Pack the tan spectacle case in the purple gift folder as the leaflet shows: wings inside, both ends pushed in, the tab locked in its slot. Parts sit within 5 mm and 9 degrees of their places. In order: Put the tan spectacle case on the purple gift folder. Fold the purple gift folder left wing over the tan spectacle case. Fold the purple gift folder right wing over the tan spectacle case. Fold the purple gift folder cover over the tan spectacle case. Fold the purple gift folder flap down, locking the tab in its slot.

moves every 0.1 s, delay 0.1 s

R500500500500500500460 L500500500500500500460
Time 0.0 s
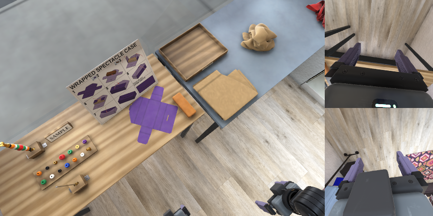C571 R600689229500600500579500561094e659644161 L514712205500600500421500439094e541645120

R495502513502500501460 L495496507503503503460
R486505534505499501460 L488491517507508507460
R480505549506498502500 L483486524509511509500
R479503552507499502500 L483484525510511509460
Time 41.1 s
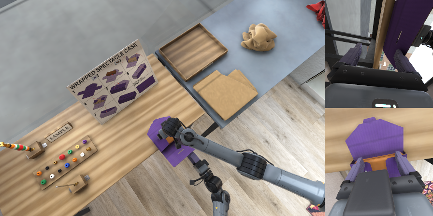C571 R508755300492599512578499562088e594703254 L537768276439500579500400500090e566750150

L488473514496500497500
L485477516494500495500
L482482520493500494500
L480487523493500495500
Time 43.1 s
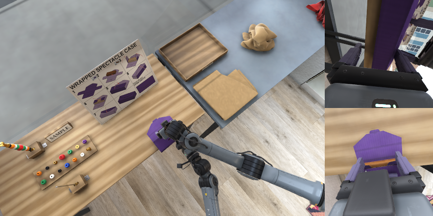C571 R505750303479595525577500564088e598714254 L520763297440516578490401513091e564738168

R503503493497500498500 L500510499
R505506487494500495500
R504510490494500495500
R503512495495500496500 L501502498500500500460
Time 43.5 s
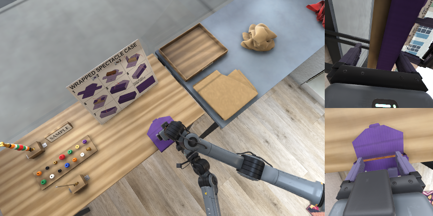C571 R506752300484597519577500564088e597712253 L520765297440516578490401513091e565738168

R503509498497500497500 L503495496503499502460
L505488494506498505460
L505486494508497507500
L504487496509498507500
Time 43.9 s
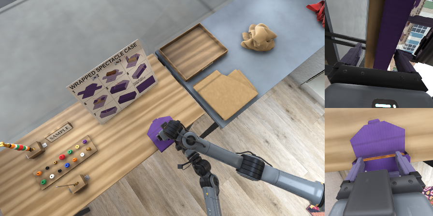C571 R507753299486598516577500564088e596710253 L521761295437507577496400505074e567739168

L502492498506499505460
L501498499502499502460
L501500499500499500460
L501500499500500500490
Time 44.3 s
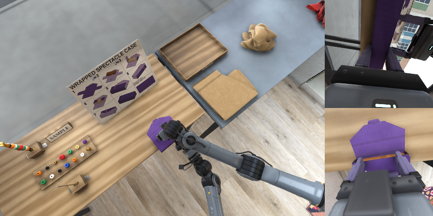C571 R507753299486598516577500564088e596710253 L522759295436500577500400500040e568739169

L501500499500500500490
L501500499500500500490
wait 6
L501500500
hold
hold
R501498499
R501491499500499500460
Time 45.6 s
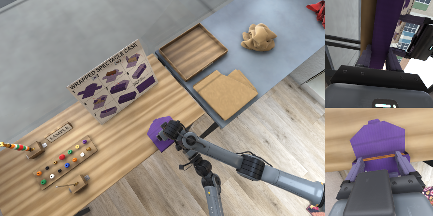C571 R507753299486598516577500564088e596710253 L522759295436500577500400500040e568739169

R501487502501496503460 L500499501500504500500
R501488506502492506460 L499498501500508500500
R502492510502490507500 L499498499500509500500
R503496512502490507500 L500499498500509500500
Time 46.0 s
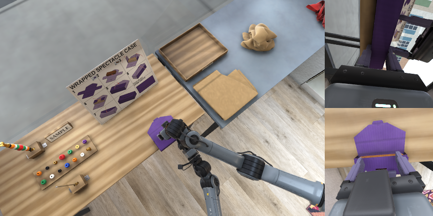C571 R507748301479596517571503570079e599716254 L522759295442500582500400500040e563740165

R504498514502490507460 L501500499500509500500
R504499515503491508472 L501500499500509500500
R504499515503491508500 L500500499500509501500
R504499514502491507500 L501499498500509501500
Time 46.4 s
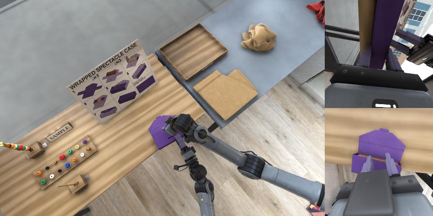C571 R509747307466593516559508580030e603723254 L522758295454500589500400500040e557740159

R503499514502490507500 L501499499501509500500
R503499514503490508500 L500500499501509500500
R504499514503491507500 L500500499500509500500
R504499514502491507500 L501500498500510500500
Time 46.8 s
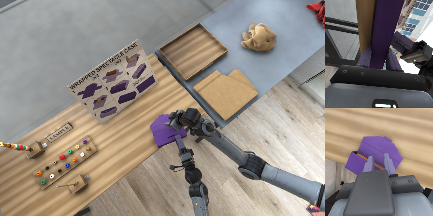C571 R511747313454588513546510588030e605726254 L523758294466500594500400500040e552738155

R504499514502490507500 L501499499500509500500
R504500514503490507500 L501499499500509500500
R504502514503491508500 L502500499500509501500
R503504513502491508500 L501501498500509501500
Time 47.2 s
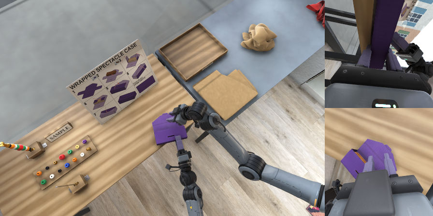C571 R513747319443582509531511595030e606727254 L523758293480500598500400500040e547736153

R502505512502490507500 L501500499500509500500
R502507512503490507500 L499501499500509500500
R503508512503491507500 L499501500500509500500
R503510511502491507500 L500501500500509500500
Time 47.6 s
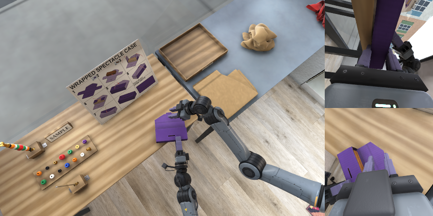C571 R514750325433574503515510598030e606726256 L523759293494500600500400500040e544733153

R502511510502490507500
R502510510502491507500
R501505506501495505500
hold
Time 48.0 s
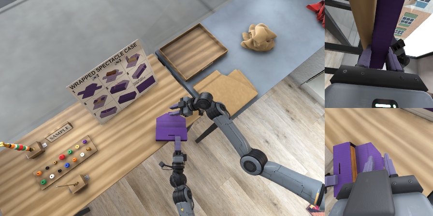C571 R515754329426567495501508600030e608723261 L523759293500500600500400500040e544732154

hold
hold
hold
hold
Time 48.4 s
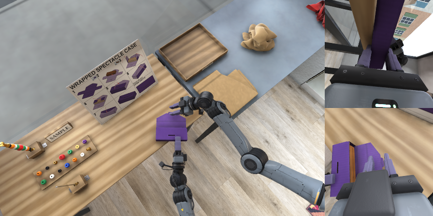C571 R515754329425566495500508600030e608723261 L524759293500500600500400500040e544732154

hold
L499500501
hold
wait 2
R500509500
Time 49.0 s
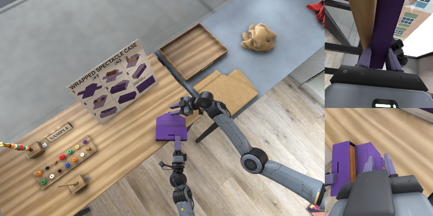C571 R515754329426567495500508600030e608723261 L523759293500500600500400500040e544732154

R500517499501499500500
R501518499
R500514499
R500508496
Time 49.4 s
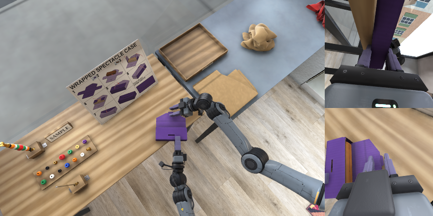C571 R515760329426567495499507600030e609725261 L523759293500500600500400500040e544732154

R500502493
R500500491
R500500491
R499501492503499499500
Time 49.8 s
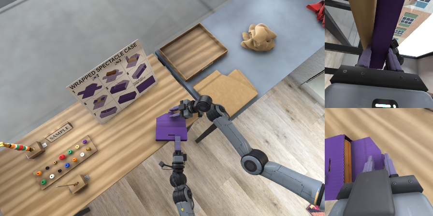C571 R515761327425566496500507600031e609727258 L523759293500500600500400500040e544732154

R499501492507499499500
R499501492509499500500
R499501492508499500500
R499502490504499499500
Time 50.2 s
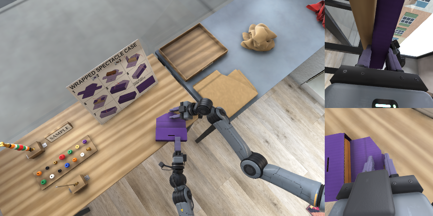C571 R515760326425566504500494600031e611732254 L523759292500500600500400500040e543732153

R499502488
R499502487497498500500
R499504485494498499500
R499506486492498499500
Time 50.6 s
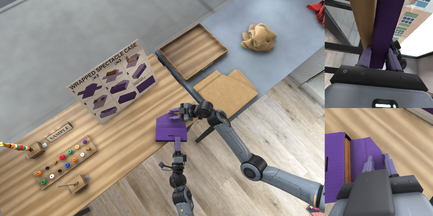C571 R515760324425566505500492600030e610734252 L523759292500500600500400500040e544732153

R500503493493499500500 L501499503
hold
R500500501498500499470
R500493504
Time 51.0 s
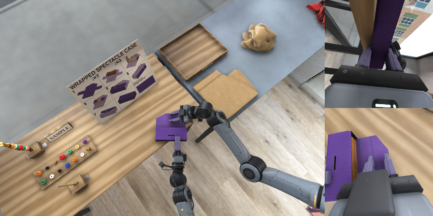C571 R514761321425567500499499600030e609732252 L523759293500500600500400500040e544732154

R500487510500500500500
R500490528
R500498542 L499500500502501500500
R501503534 L499498500508500500500
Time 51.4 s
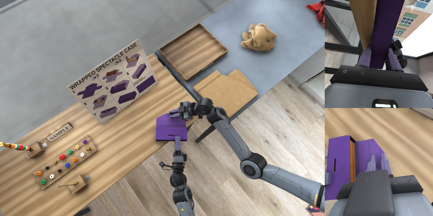C571 R514758329426567499499500600001e610724263 L523759293500500600500400500040e544732154

R501507515 L500497499514500500500
R501507494 L502499496510500500500
R501502484
R498497483
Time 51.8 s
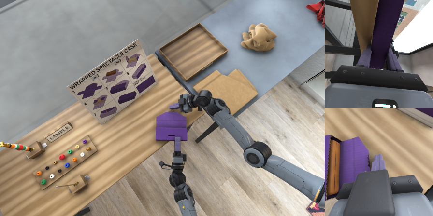C571 R515760334426567499499500600000e611724264 L524758292501486599500401486040e549735157

R498495485 L498500501
R499492486500502498500 L499500503497500500500
R500494480499503496500 L500500503493500500500
R499494475499503495500 L500500504492500500500
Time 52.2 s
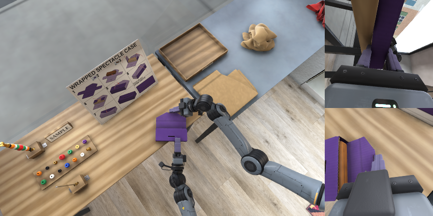C571 R515755329426568503503499600000e609729257 L523759292501491600500400491040e546734154

R499495472498504494500 L500500504493500500500
R499490477499504495500 L501500503496500500500
R499486480499504496500
R499486480499505496500
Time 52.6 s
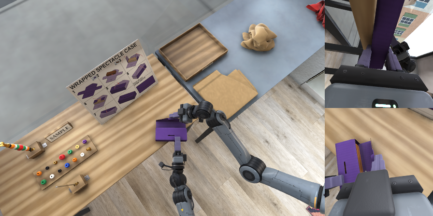C571 R514751319432573507509499600000e608733249 L523759293500500600500400500040e544732154

R498487479499505495500
R498490478499504495500
R498493478499504496500
R499499481499505496500 L500500501500501500500
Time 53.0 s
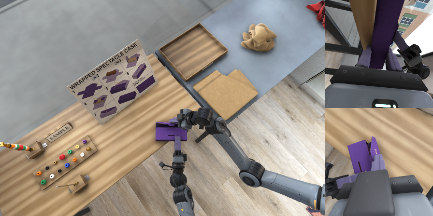C571 R514746310437577511516499599000e609735245 L523759293500500600500400500040e544732154

R499503485499505496500
R499505489499505496500
R499505492498504496500
R499504496
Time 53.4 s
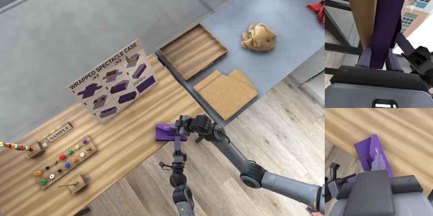C571 R514747304443581514524499597000e610737245 L523759293500500600500400500040e544732154

R499502499500501500500
R500501500
hold
R500501499
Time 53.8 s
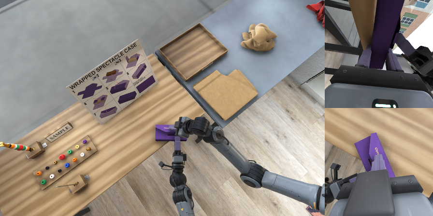C571 R514748303444582515525500597000e611738245 L523759293500500600500400500040e544732154

R500503495
R500506491
R500506493
R500505497
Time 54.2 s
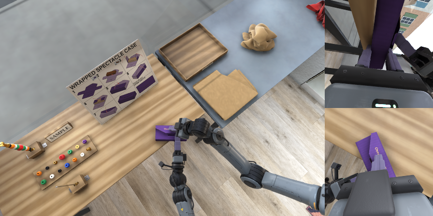C571 R514749301444582515526500597000e612739243 L523759293500500600500400500040e544732154

hold
hold
hold
R500502500
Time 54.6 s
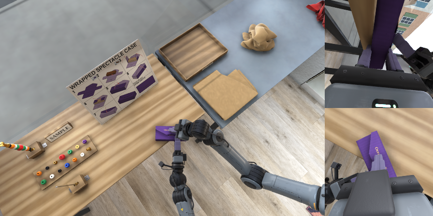C571 R514750301444582515525500597000e612739243 L523759293500500600500400500040e544732154

R500503500
R500504500
R500504500
R500505499
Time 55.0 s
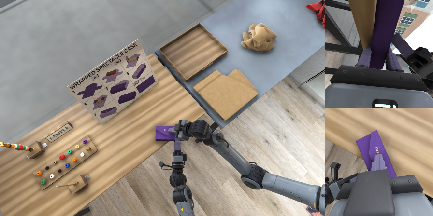C571 R514751300444582515525500597000e612740243 L523759293500500600500400500040e544732154

R500505499
R500506499
R500507498
hold
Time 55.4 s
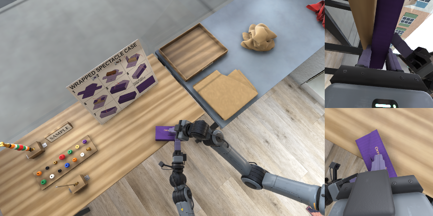C571 R514751300444581515526500597000e613740243 L523759293500500600500400500040e544732154

hold
L501500500500500500522
R500505498
R500504498
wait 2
R499504500 L500500498
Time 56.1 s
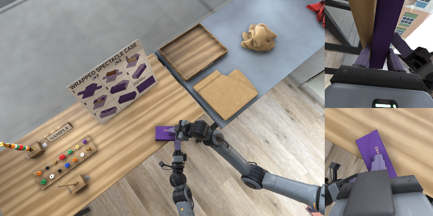C571 R514751300444581515526499597000e613740243 L523759293500500600500400500061e544732154

R492504508 L500500490e493499490
R485504518 L499500482
R482504523 L498500480
R483504523 L500500481
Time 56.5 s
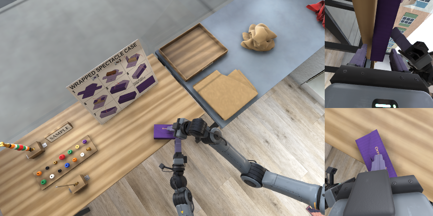C571 R509751305444582515525500597000e609734248 L523759288500500600500400500062e540732147

R486504521 L502499481
R489502517 L501497480
R494492509 L501495480
R500480502500500500540 L500493481
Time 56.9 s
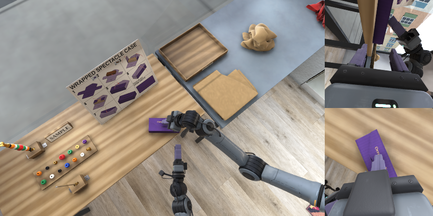C571 R504751313445582514525500597000e606726254 L523758280500500600500400500062e537733137

R512475495500500500540 L500491482
R525477491500500500540 L500490484
R531481488500500500540 L501489484
R531481487500500500540 L502490484
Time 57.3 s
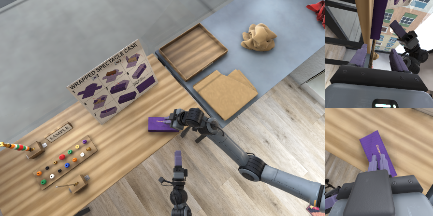C571 R511741311444582515525500597025e607731250 L523754272500500600500400500062e534732129

R530480488500500500528 L500493490
R528481489
R518488494
hold
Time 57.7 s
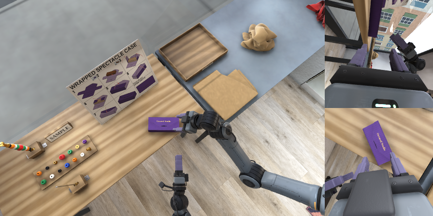C571 R523733306444581515526500597060e608736244 L524751268500500600500400500062e533731126

hold
hold
hold
hold
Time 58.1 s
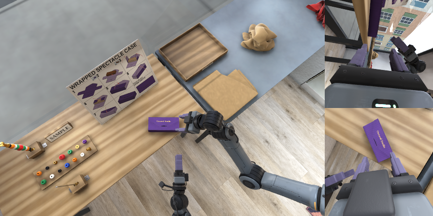C571 R524733305444582515525500597060e608736244 L524751268500500600500400500062e533731126

hold
hold
hold
hold
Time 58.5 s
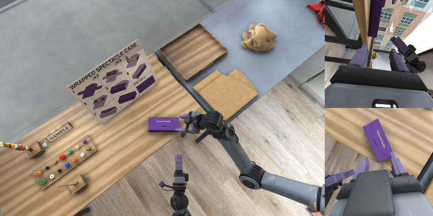C571 R524733305444582515525500597060e608736244 L524751268500500600500400500062e533731126

hold
hold
hold
hold
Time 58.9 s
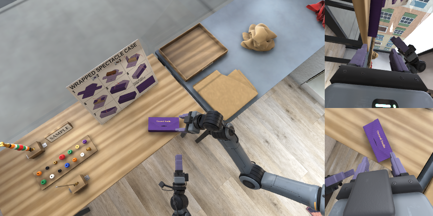C571 R524733305444582515525500597060e608736244 L524751268500500600500400500062e533731126

done
